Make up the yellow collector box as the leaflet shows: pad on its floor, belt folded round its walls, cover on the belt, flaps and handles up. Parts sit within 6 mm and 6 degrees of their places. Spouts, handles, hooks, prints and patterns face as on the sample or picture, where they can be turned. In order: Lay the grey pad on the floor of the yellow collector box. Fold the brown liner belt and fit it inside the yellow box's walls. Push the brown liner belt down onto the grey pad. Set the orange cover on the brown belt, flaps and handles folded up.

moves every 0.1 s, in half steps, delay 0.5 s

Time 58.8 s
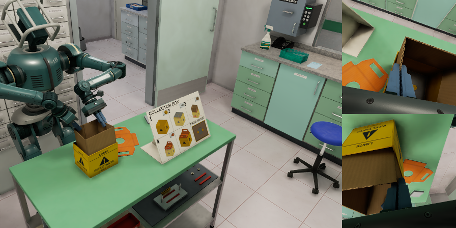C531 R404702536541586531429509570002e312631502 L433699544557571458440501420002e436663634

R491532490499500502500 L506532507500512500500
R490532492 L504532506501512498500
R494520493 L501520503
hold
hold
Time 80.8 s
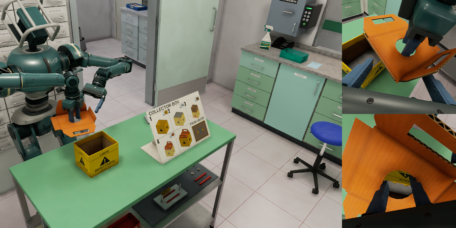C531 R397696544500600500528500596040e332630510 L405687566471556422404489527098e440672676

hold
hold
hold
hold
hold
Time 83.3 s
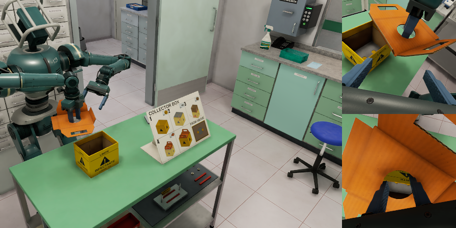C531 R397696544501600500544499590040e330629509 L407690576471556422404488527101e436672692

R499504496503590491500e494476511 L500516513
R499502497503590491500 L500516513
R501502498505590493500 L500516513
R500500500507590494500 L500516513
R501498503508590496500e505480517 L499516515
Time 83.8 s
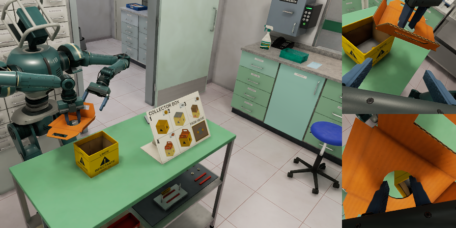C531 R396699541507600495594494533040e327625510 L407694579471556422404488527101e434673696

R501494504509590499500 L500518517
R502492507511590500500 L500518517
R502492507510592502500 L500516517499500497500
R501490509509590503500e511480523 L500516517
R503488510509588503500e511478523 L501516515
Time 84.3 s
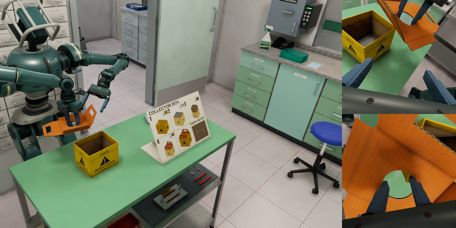C531 R396700540509599493591489460040e327621512 L407698582471556423405488528101e432673699

R502488511508584503500e508480520 L499514508
R503490510506576502500e506482519 L498512499
R502494505503554503500 L497508486
R501494503502534501500 L496504471
R499498502502516501500 L492502446499500502500
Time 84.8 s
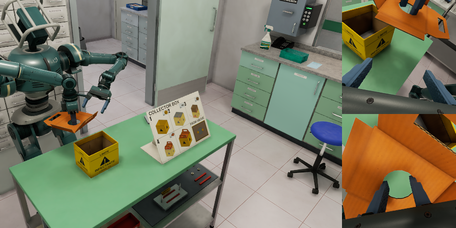C531 R396698542503600497524496403040e330615519 L407703587472556422404490528101e429673705

R500500500 L490502428
L489502430e528514423
L492502446502500501500e520508439
L495500473
L499500491
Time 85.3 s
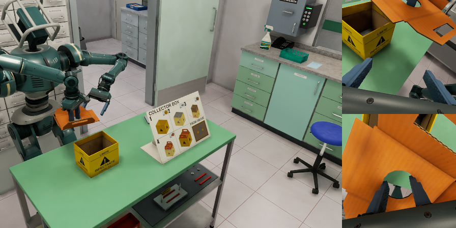C531 R397695544500600500473500404040e331612522 L406705584471556422404489528101e432676699

hold
L500500500
hold
hold
hold
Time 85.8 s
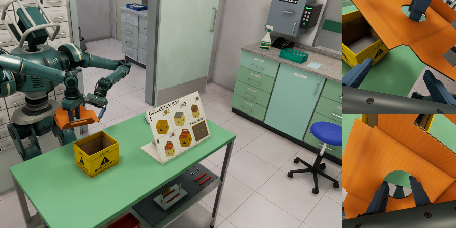C531 R397696544500600500472500404040e331613522 L404706570470556423405488528101e436679686

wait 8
L493484485501498503500
L488468470502498505500
L489458472502498505500
L495454485501498504500
L497450490
L499450491
L502460490499500497500
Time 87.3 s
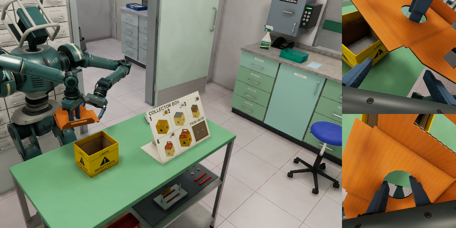C531 R397696544500600500472500404040e331613522 L404705569470556423405487527101e437679685

L503470486498500493500
L499472478498500493500
L494472470498500495500
R499506504495500502500 L486478467496500494500
L479480465494500493500
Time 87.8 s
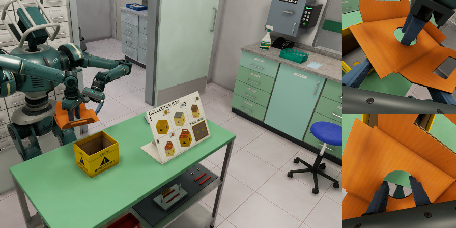C531 R397695544500600502473502404040e331613521 L402693565469556423405485526101e439676678

L471484468494502498500
L470490472495502502500
L478496479497500503497
L485498488497502503509
L507498505e500500517
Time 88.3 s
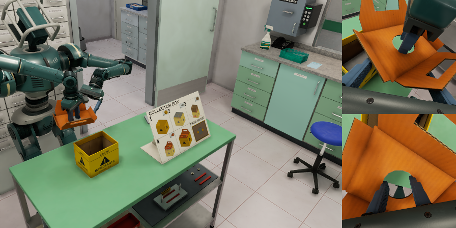C531 R397694543501600501471501404040e330613521 L402688560473558423404490526101e440673670

L535500515496504505500e499498538
L544502501
L537504480
L522504474
L510502491
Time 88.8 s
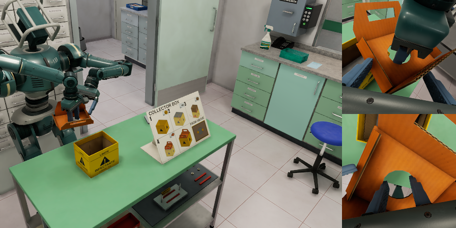C531 R396695543499600500472500404040e331613522 L398687557474558423404491525101e441672667

L501502537500498500500
L498504580500498500497
L504512599
L511516591
L509512557
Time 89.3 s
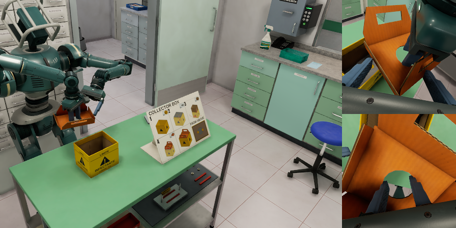C531 R397696544500600500471500404040e331613522 L405687555471556423404489527101e441673668

hold
hold
L500502500502500501503
R500500500
L502500501500500500500
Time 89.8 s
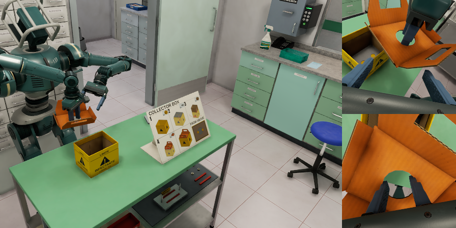C531 R397695544500600500472500404040e331612522 L406689575472556422404489526098e436672690

hold
hold
hold
hold
hold
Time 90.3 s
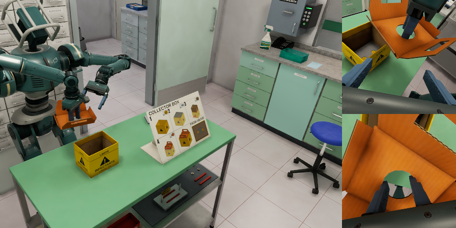C531 R397695544500600500472500404040e331612522 L406689575472557422404489527101e436672690

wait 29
R519506488500494500500 L510514495496494499509
R541514475500488500500 L524526487491488497500
R569530461497480501500 L541540476483478494500
R587542453496474501500 L553546466479472492500
R593556455496470501500 L554542462477472494500
R587562461496472501500 L552534462479476494500
R560560475496480501500e553570511 L541524470482480496500
R535548485496488499500e532550505 L527516478489486496500
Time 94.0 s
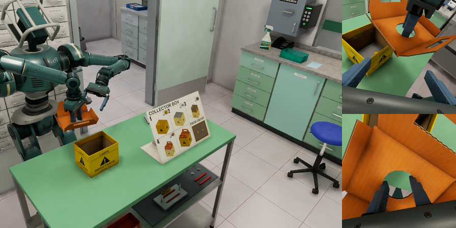C531 R401697542500600500476500403040e334615522 L409692574476554420403491523110e436674691

R515528493e514524503 L512508490494492498500
R505510498498498499500e504508501 L503502497
R500500500
hold
hold
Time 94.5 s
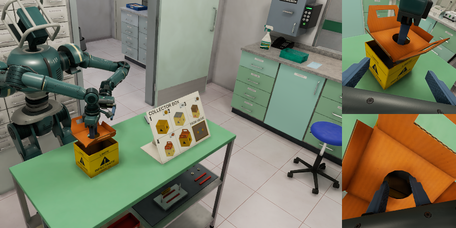C531 R423712531499600496500496400040e353635525 L423702565499538408400498500110e433686689

hold
hold
hold
hold
hold
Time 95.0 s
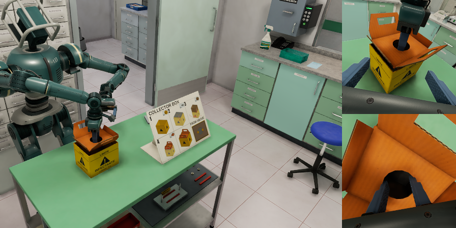C531 R424714531499600495501495400040e353637525 L424703564501537407400499498110e432687689

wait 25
R499508497
R499516497
R498516499
R500512500501500498500
R499508502
R499506502
R501504503504500499500
R501506504506500500500
R499506502506500500500
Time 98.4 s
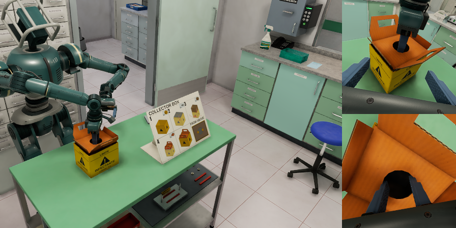C531 R423717531499600495501495400040e353638524 L424703564501537407400499498110e432687689

R499506502504500499500
R502508501
R502508501
R500508500500500500500
hold
